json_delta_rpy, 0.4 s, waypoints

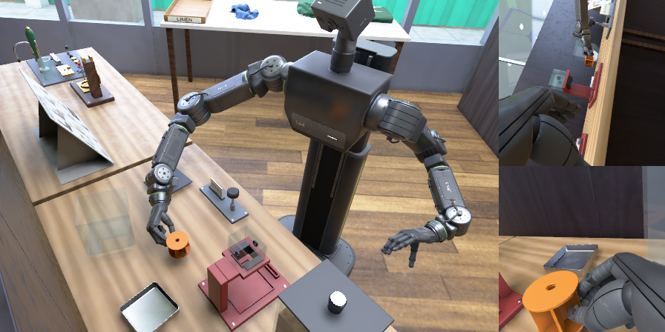R 618 -157 57, 0 82 -58, 100 0 0, 0, tips 13 33 104, 20 45 105, 5 44 105, -8 33 50, -18 33 45. L 227 373 39, 72 -3 -69, -40 80 -45, 81, tips 13 10 103, 18 -89 104, 3 -90 105, -11 -90 102, -24 -88 86. Camera 998 377 880, -62 -45 -64, -62 78 5

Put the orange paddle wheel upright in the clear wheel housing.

{"right": {"position": {"x": 0.1, "y": 0.0, "z": 3.6}, "rotation": {"roll": 0.2, "pitch": 0.5, "yaw": -0.3}, "thumb": {"thumb_x": 1.1, "thumb_y": 11.4, "thumb_z": -4.3}, "index": {"index_x": -1.1, "index_y": -5.0, "index_z": -2.0}, "middle": {"middle_x": 0.2, "middle_y": -4.8, "middle_z": -1.9}, "ring": {"ring_x": -0.1, "ring_y": 0.1, "ring_z": -0.9}, "little": {"little_x": 0.1, "little_y": 0.7, "little_z": -1.0}}, "left": {"position": {"x": 0.2, "y": 0.7, "z": 0.0}, "rotation": {"roll": -0.4, "pitch": 0.1, "yaw": 0.0}}}
